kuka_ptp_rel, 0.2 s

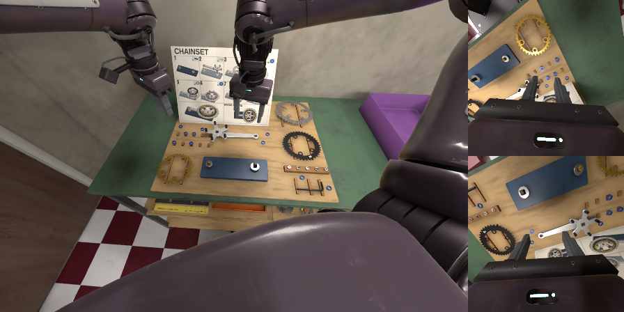R joints 141 33 -134 104 -69 37 9, 483 -200 1038, -1 0 -100, 61 79 0, 64. L joints 134 -1 -137 72 -59 56 101, 570 49 1067, 0 0 -100, 85 53 0, 32. Torso joints 688. Base. Camera 124 -25 1387, 53 -19 -83, -33 -94 0

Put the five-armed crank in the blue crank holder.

R: PTP_REL {A1 -2.49, A2 -3.06, A3 0.41, A4 -4.71, A5 0.14, A6 0.46, A7 -23.33}
R: GRIP(50.3)
L: PTP_REL {A1 -7.10, A2 1.86, A3 -0.68, A4 -4.72, A5 -1.99, A6 -3.97, A7 -29.98}
L: GRIP(30.2)
SET_torso({t1 1.4})
